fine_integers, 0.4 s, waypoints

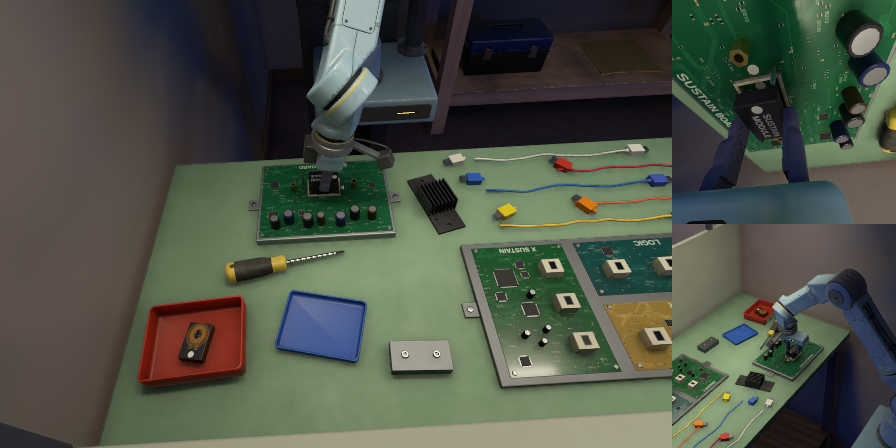R 563 -89 50, 0 -18 -98, 100 0 0, 33. Camera 1055 -79 570, -61 1 -79, 5 100 -3
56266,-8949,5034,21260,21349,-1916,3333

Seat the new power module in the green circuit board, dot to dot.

56274,-8947,4134,21259,21356,-1921,0
